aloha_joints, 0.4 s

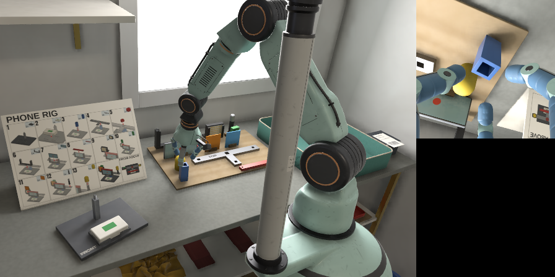R joints -20 32 113 -22 20 -42, 477 149 109, 22 -3 -98, 15 99 0, 49, tips 0 -33 147, 28 16 146, -28 16 146. Torso joints 308. Base. Camera -467 620 772, 75 -45 -48, -47 -88 8
[-0.346, 0.555, 1.971, -0.392, 0.352, -0.725, 0.34, 0.000, -0.033, 0.147, 0.028, 0.016, 0.146, -0.028, 0.016, 0.146, 0.308, 0.000, 0.000, 0.000]

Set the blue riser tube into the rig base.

[-0.348, 0.646, 1.964, -0.546, 0.280, -0.567, 0.35, 0.000, -0.033, 0.147, 0.028, 0.016, 0.146, -0.028, 0.016, 0.146, 0.308, 0.000, 0.000, 0.000]
